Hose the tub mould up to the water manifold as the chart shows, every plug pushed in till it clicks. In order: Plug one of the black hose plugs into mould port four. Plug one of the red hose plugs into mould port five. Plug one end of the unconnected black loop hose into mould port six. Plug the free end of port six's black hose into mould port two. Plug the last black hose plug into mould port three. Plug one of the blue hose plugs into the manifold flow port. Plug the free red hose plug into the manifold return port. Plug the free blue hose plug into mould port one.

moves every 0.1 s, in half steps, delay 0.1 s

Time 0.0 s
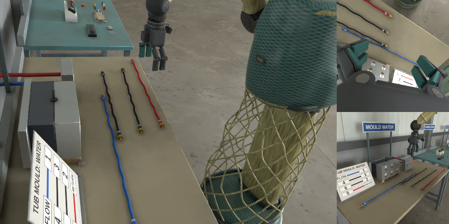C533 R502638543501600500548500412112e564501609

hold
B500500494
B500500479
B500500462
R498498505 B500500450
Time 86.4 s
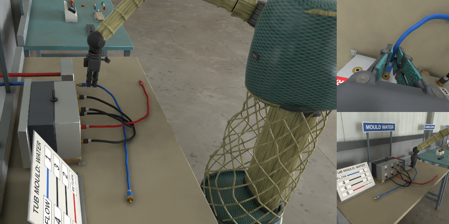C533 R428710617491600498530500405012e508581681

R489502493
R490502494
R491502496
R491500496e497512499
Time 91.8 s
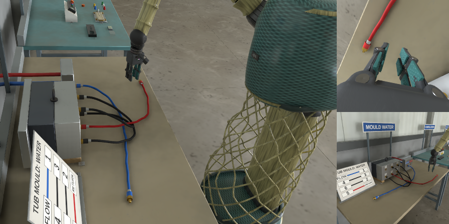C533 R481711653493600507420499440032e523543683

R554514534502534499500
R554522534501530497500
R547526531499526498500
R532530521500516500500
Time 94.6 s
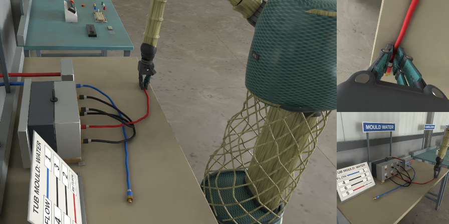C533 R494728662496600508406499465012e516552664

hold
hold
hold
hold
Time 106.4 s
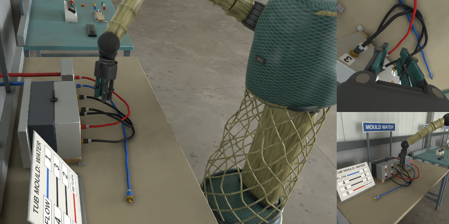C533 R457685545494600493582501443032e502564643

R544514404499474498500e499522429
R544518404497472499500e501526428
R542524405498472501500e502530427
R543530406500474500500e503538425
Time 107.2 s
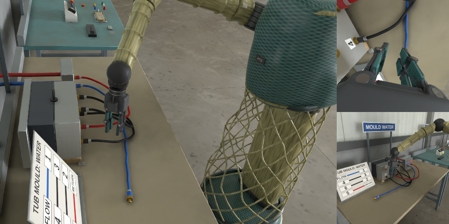C533 R475697504499600492598500481032e504580609

R542536407498474501500e518550423
R543536409500474500500e523552423
R539536411501474502500e527554422
R540538408499474503500e533554421
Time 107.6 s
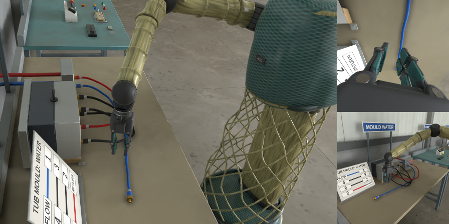C533 R484706484501600492600499502032e509592592

R539538411498476501500e537554424
R536540422498482501500e535558432
R529542438498488501500
R516540463498494501500
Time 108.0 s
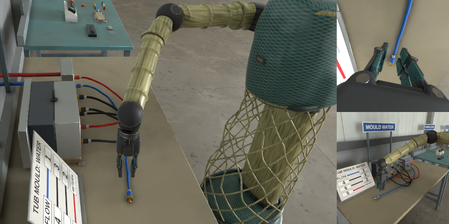C533 R492715466502600492599499516032e517605576

R505532484
R502518495
hold
hold
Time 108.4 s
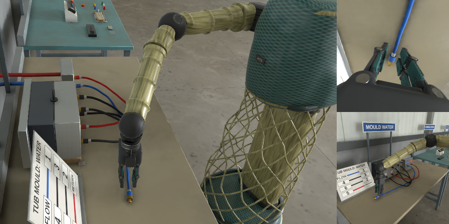C533 R493719464502600491599500517032e519608574

hold
R498498504
hold
hold
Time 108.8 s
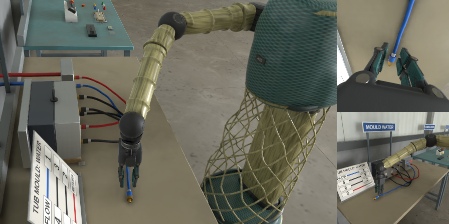C533 R493719464502600491599500517032e519608574

R502500499
hold
hold
hold
R505510504500500500490
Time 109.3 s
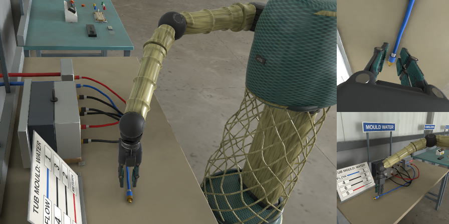C533 R493719464502600491599500517032e519608574

R507524508
R507536508
R506538506
R505532504
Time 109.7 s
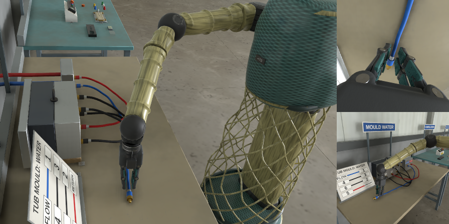C533 R494725466502600491599500517022e519611574

R501520502e501518497
R500508500e500510500
Re498506501
hold
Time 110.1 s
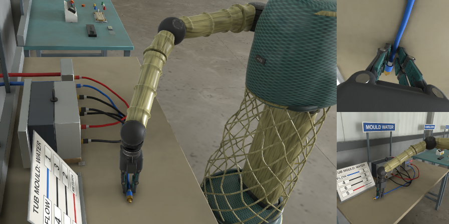C533 R494728466502600491599500517022e519614574

hold
R500502500500500500478
hold
hold
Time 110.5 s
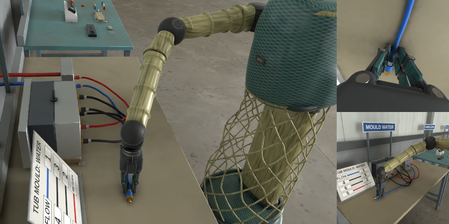C533 R494728466502600492599500517017e519614574

hold
hold
hold
R500486500
R501466502
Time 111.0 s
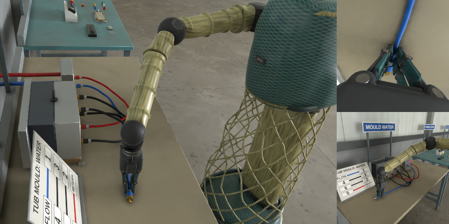C533 R494728466502600491599500517012e519613574

R498446508500510500500
R495438519500522500500
R489442529500530500500e482440533
R486454536500534500500e481448536
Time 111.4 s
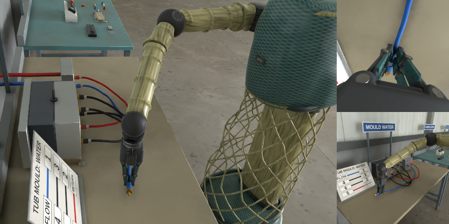C533 R494717469500600491600501506012e516601579

R484462541499536498500
R484468546501536497500
R482472549502534499500
R482476549500534500500
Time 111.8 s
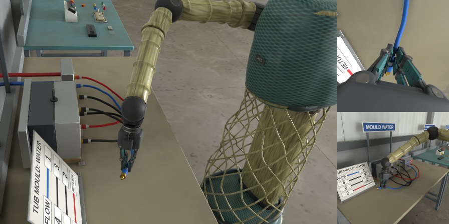C533 R490709478498600491598500478012e512590586

R480476550500534500500e488460535
R480476550502534499500e488464536
R480476550502536499500
R482476549500536500500
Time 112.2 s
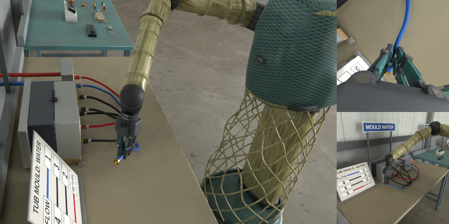C533 R486704489496600492588500453012e510580594

R482476549500534500500
R480476550502534499500
R480476550501534497500e495468532
R483476551500536500500e496466534
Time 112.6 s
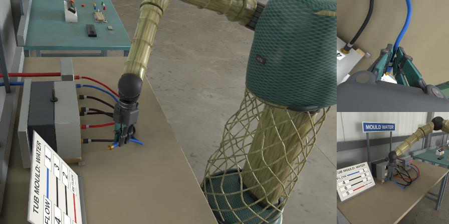C533 R481699500494600493573500431012e510571601

R483474551500536500500
R480476550502534499500
R478476547502534499500
R473480545500534500500
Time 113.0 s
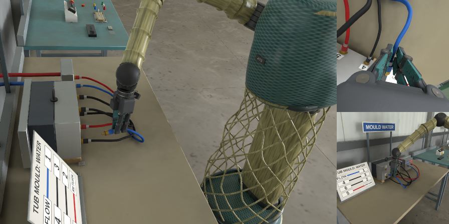C533 R477694512492600495552500414012e510563607

R463484540500532500500
R454490533500530500500e493500520
R456498516502518499500e491514512
R463506503
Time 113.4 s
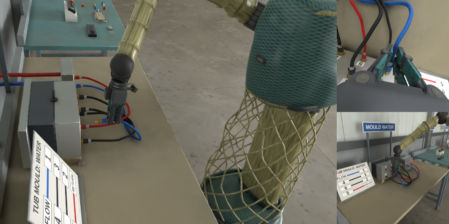C533 R468691520492600497530500405012e509562611

R471506493501502502500
R480506493
R491502496
hold
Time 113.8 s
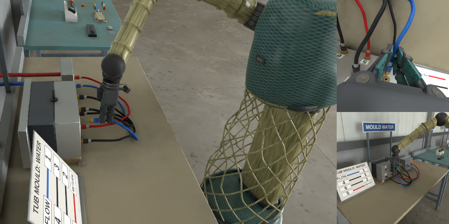C533 R463693519492600498529500404012e508565610

hold
hold
hold
R500500500
hold
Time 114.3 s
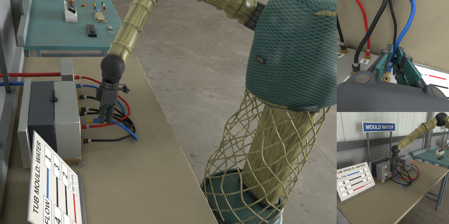C533 R462692519491600498529500404012e508565610

R499500498
hold
R502500499
hold
hold
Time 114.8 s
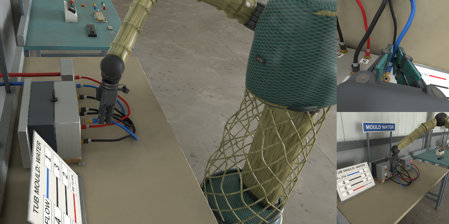C533 R462693518491600498529500404012e508566610

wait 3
R493500495
R484502488
R481504488
R482504489
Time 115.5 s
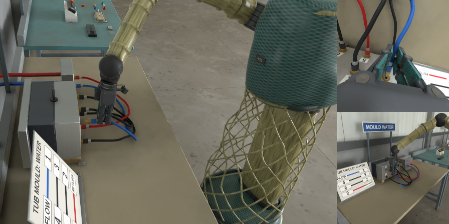C533 R460693517491600498529500404012e508568608

R486502492
R490502494
R491502496
R489502497
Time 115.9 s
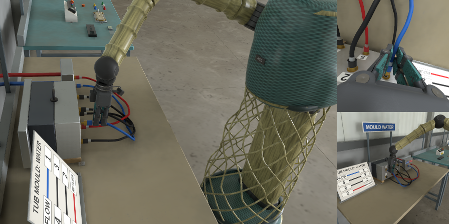C533 R457694515491600498529500404012e508570607

R491500496
R492498498
R492498498
hold
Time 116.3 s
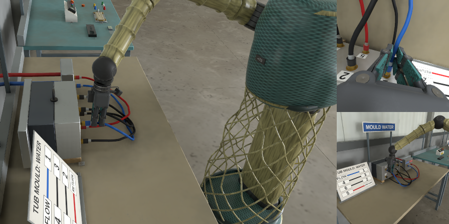C533 R456694515492600498529500404012e507572606

hold
hold
R492498498
R486498496
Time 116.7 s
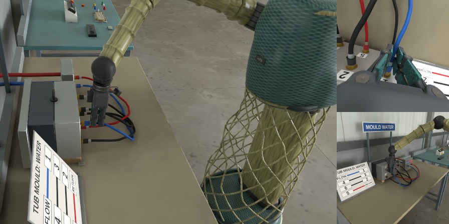C533 R455694514492600498529500404012e507572606

R481498495e495514503
R478498494e495514503
R478498494e498508497
hold
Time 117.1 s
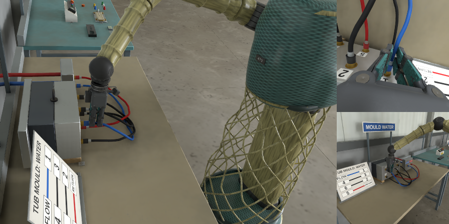C533 R453694514493600498529500404012e507575606

R489498497
hold
hold
R497498499
R504498502
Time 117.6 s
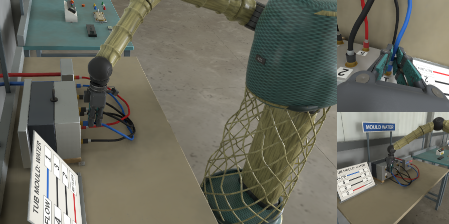C533 R453694514492600498529500404012e507574606

R505498502
R505498502
hold
hold
R505498502500502500520
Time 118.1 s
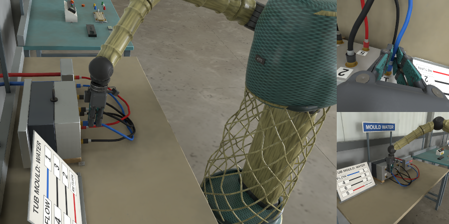C533 R453694514491600498529500404012e507573606

hold
R503498501500500500500
R500498500
hold
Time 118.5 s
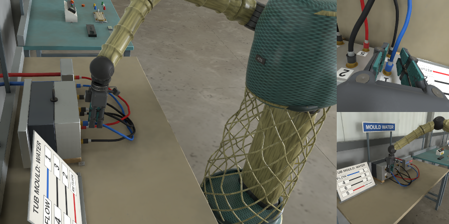C533 R454694514491600497529500404032e507573606

hold
hold
hold
hold
R503486501
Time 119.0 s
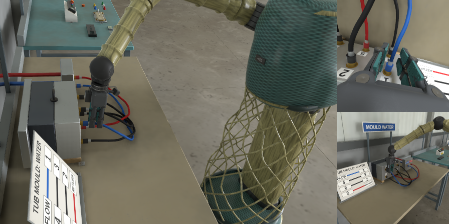C533 R454694514491600498529500404032e507573606

R508468502
R522444506
R535430510e511442528
R550428515
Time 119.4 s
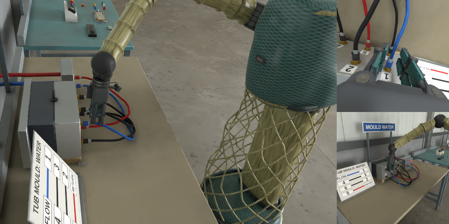C533 R457685515491600497529500404032e509564610

R566436520
R577446523
R583454524e525434532
R576464524
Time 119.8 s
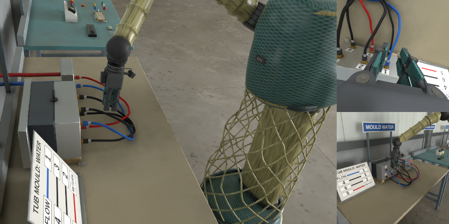C533 R471672519491600497529500404032e514547617

R564472519
R546480513
R532486507
R516492505
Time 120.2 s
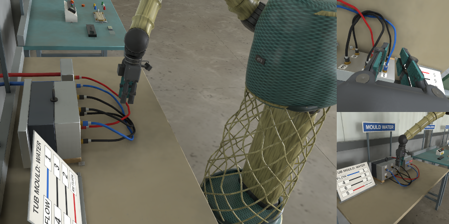C533 R483666523491600497529500404032e519539620

hold
hold
hold
hold
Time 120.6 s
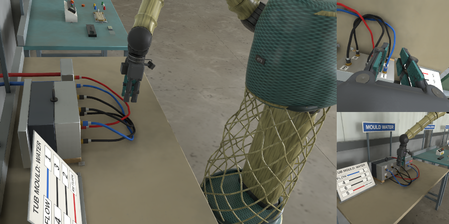C533 R484666524491600497529500404032e519539620

R502500499
hold
hold
hold
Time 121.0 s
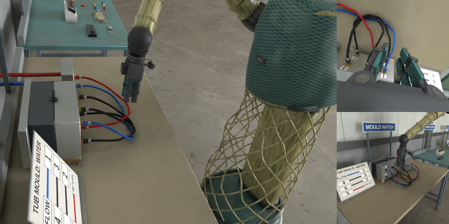C533 R485666524491600497529500404032e519539620

hold
hold
hold
hold
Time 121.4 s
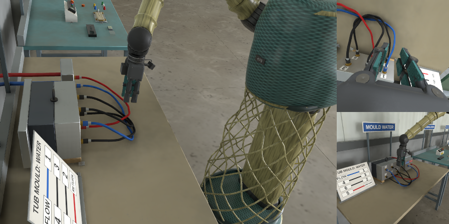C533 R485666524491600498529500404032e519539620

done
